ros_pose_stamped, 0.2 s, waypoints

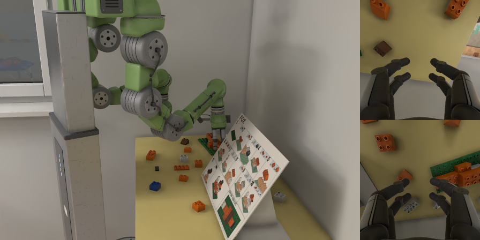R 482 -84 68, 8 -4 -100, 53 85 1, 41, tips 19 -29 146, 18 29 146, -18 29 147, -18 -28 147. L 342 193 74, -1 0 -100, -97 25 1, 42, tips 19 29 147, 18 -29 147, -18 -29 147, -18 28 146. Base. Camera -354 -1172 654, 48 82 -33, 87 -50 1
right_pose: {position: {x: 0.4820, y: -0.0840, z: 0.0683}, orientation: {x: 0.276, y: 0.960, z: -0.008, w: 0.044}}
right_gripper: {position: 0.0415}
right_thumb: {thumb_x: 0.0185, thumb_y: -0.0287, thumb_z: 0.1464}
right_index: {index_x: 0.0184, index_y: 0.0287, index_z: 0.1463}
right_middle: {middle_x: -0.0184, middle_y: 0.0285, middle_z: 0.1467}
right_ring: {ring_x: -0.0184, ring_y: -0.0283, ring_z: 0.1465}
left_pose: {position: {x: 0.3423, y: 0.1933, z: 0.0743}, orientation: {x: 0.613, y: -0.790, z: -0.003, w: 0.001}}
left_gripper: {position: 0.0420}
left_thumb: {thumb_x: 0.0185, thumb_y: 0.0288, thumb_z: 0.1466}
left_index: {index_x: 0.0184, index_y: -0.0292, index_z: 0.1466}
left_middle: {middle_x: -0.0184, middle_y: -0.0285, middle_z: 0.1467}
left_ring: {ring_x: -0.0184, ring_y: 0.0284, ring_z: 0.1463}
base: {forward: 0.0000, left: 0.0000, turn_left: 0.000}

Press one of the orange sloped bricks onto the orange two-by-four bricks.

right_pose: {position: {x: 0.4707, y: -0.1072, z: 0.0660}, orientation: {x: 0.446, y: 0.893, z: -0.020, w: 0.048}}
right_gripper: {position: 0.0418}
right_thumb: {thumb_x: 0.0185, thumb_y: -0.0290, thumb_z: 0.1464}
right_index: {index_x: 0.0184, index_y: 0.0289, index_z: 0.1462}
right_middle: {middle_x: -0.0184, middle_y: 0.0289, middle_z: 0.1468}
right_ring: {ring_x: -0.0184, ring_y: -0.0280, ring_z: 0.1466}
left_pose: {position: {x: 0.3424, y: 0.1933, z: 0.0742}, orientation: {x: 0.613, y: -0.790, z: -0.003, w: 0.001}}
left_gripper: {position: 0.0418}
left_thumb: {thumb_x: 0.0185, thumb_y: 0.0294, thumb_z: 0.1466}
left_index: {index_x: 0.0184, index_y: -0.0286, index_z: 0.1466}
left_middle: {middle_x: -0.0184, middle_y: -0.0288, middle_z: 0.1468}
left_ring: {ring_x: -0.0184, ring_y: 0.0280, ring_z: 0.1464}
base: {forward: 0.0001, left: 0.0001, turn_left: 0.000}
